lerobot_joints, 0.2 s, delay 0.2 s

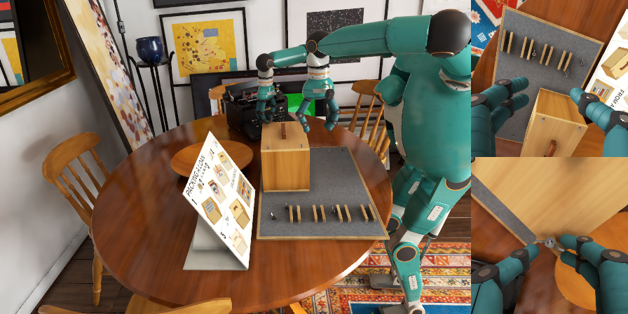R joints 90 34 -68 56 85 -91 -11, 596 -131 211, 0 0 -100, 64 77 0, 25, tips 0 -21 146, 12 21 147, -12 21 147. L joints 119 80 -103 105 -67 82 57, 440 293 337, 1 0 -100, 97 25 1, 49, tips 0 34 146, 12 -33 146, -12 -33 146. Torso joints 481. Base. Camera 567 1273 736, 12 -89 -44, -99 -8 -9
{"right_j1.pos": 90.0, "right_j2.pos": 34.2, "right_j3.pos": -68.1, "right_j4.pos": 56.2, "right_j5.pos": 85.4, "right_j6.pos": -90.6, "right_j7.pos": -10.5, "right_grip.pos": 19, "right_thumb_x.pos": 0.0, "right_thumb_y.pos": -21.0, "right_thumb_z.pos": 145.9, "right_index_x.pos": 11.5, "right_index_y.pos": 20.5, "right_index_z.pos": 146.6, "right_middle_x.pos": -11.5, "right_middle_y.pos": 20.7, "right_middle_z.pos": 146.7, "left_j1.pos": 119.4, "left_j2.pos": 80.4, "left_j3.pos": -103.0, "left_j4.pos": 104.8, "left_j5.pos": -67.4, "left_j6.pos": 81.5, "left_j7.pos": 57.5, "left_grip.pos": 39, "left_thumb_x.pos": 0.0, "left_thumb_y.pos": 33.8, "left_thumb_z.pos": 145.7, "left_index_x.pos": 11.5, "left_index_y.pos": -32.7, "left_index_z.pos": 146.4, "left_middle_x.pos": -11.5, "left_middle_y.pos": -32.7, "left_middle_z.pos": 146.2, "t1.pos": 480.5, "forward.pos": 0.0, "left.pos": 0.0, "turn_left.pos": 0.0}

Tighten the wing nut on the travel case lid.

{"right_j1.pos": 89.7, "right_j2.pos": 34.3, "right_j3.pos": -67.8, "right_j4.pos": 56.9, "right_j5.pos": 84.8, "right_j6.pos": -91.0, "right_j7.pos": -1.5, "right_grip.pos": 1, "right_thumb_x.pos": 0.0, "right_thumb_y.pos": -10.0, "right_thumb_z.pos": 142.4, "right_index_x.pos": 11.5, "right_index_y.pos": 11.7, "right_index_z.pos": 144.5, "right_middle_x.pos": -11.5, "right_middle_y.pos": 11.8, "right_middle_z.pos": 144.6, "left_j1.pos": 119.4, "left_j2.pos": 80.4, "left_j3.pos": -103.0, "left_j4.pos": 104.8, "left_j5.pos": -67.4, "left_j6.pos": 81.5, "left_j7.pos": 57.5, "left_grip.pos": 40, "left_thumb_x.pos": 0.0, "left_thumb_y.pos": 34.1, "left_thumb_z.pos": 145.7, "left_index_x.pos": 11.5, "left_index_y.pos": -32.6, "left_index_z.pos": 146.3, "left_middle_x.pos": -11.5, "left_middle_y.pos": -32.5, "left_middle_z.pos": 146.1, "t1.pos": 480.5, "forward.pos": -0.1, "left.pos": 0.0, "turn_left.pos": 0.0}
